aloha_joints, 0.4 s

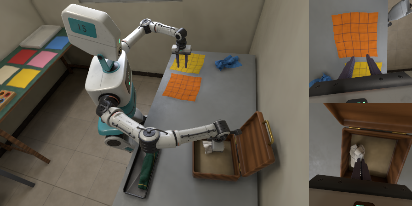R joints 104 46 -115 60 115 -79 19, 578 -371 94, 3 16 -99, -17 -97 -16, 3. L joints 101 49 -95 95 97 -93 -62, 489 262 138, 0 0 -100, -95 30 0, 45. Torso joints 311. Base. Camera 380 -800 1052, -9 63 -77, 99 -3 -15
[1.766, 0.857, -1.651, 1.654, 1.701, -1.623, -1.078, 0.35, 1.816, 0.797, -2.008, 1.044, 2.008, -1.381, 0.334, 0.03, 0.311, 0.000, 0.000, 0.000]

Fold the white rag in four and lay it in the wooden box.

[1.766, 0.857, -1.651, 1.655, 1.701, -1.624, -1.077, 0.35, 1.749, 0.856, -1.969, 0.984, 2.050, -1.363, 0.213, 0.00, 0.311, 0.000, 0.000, 0.000]
